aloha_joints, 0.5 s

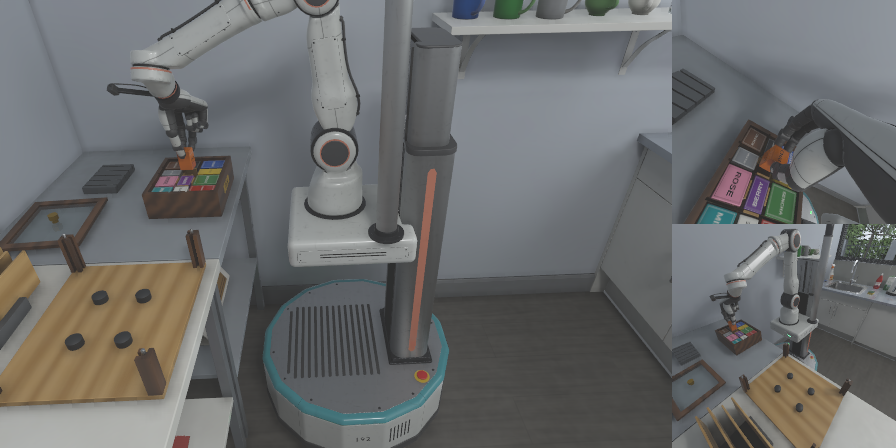R joints 0 -1 119 -64 85 87, 482 -137 923, 0 0 -100, -9 -100 0, 27, tips 21 41 176, 34 89 178, 9 90 178, -14 61 79, -31 59 72. Torso joints 394. Base. Camera 100 1063 1441, -3 -83 -55, -100 5 -1
[0.005, -0.022, 2.074, -1.115, 1.477, 1.511, 0.20, 0.021, 0.041, 0.176, 0.034, 0.089, 0.178, 0.009, 0.090, 0.178, -0.014, 0.061, 0.079, -0.031, 0.059, 0.072, 0.394, 0.000, 0.000, 0.000]

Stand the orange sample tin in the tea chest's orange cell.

[-0.010, -0.065, 2.129, -1.108, 1.407, 1.493, 0.09, 0.023, 0.062, 0.170, 0.032, 0.078, 0.175, 0.009, 0.080, 0.174, -0.015, 0.062, 0.079, -0.031, 0.059, 0.073, 0.394, 0.000, 0.000, 0.000]
